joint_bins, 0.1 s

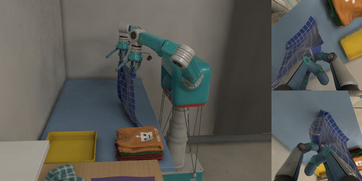R joints 123 30 -76 69 115 -100 -32, 460 -9 349, 9 1 -100, -18 98 0, 0, tips 0 -3 120, -17 0 79, 0 9 123, -98 0 106. L joints 132 76 -95 103 123 -96 -28, 413 273 350, 9 2 -100, -18 98 0, 0, tips 0 3 119, -17 0 79, 0 -9 123, -98 0 106. Torso joints 354. Base. Camera 592 1574 786, -14 -91 -38, -99 13 4

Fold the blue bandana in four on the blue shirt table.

128 127 127 124 127 130 134 0 128 128 128 128 128 128 128 128 128 128 128 128 127 127 128 125 125 128 125 0 128 128 128 128 128 128 128 128 128 128 128 128 128 128 128 128
